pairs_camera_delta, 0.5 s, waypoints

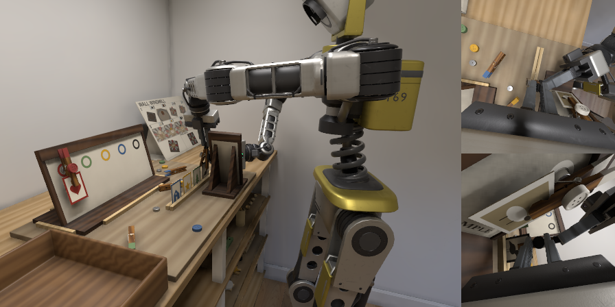R -65 12 1039, -94 10 -34, -1 -96 -27, 24. L -87 -40 1029, 11 82 56, 94 8 -32, 10. Base. Camera 406, 2 -96 -27

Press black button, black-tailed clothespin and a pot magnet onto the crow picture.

R: position x=+0 y=+4 z=+1 rotation rx=+0.1 ry=-0.1 rz=+0.2 grip=-24 | L: position x=+0 y=+6 z=+2 rotation rx=+0.1 ry=+0.0 rz=+0.0 grip=+24 | base forward=+0 left=+0 turn_left=+0.0
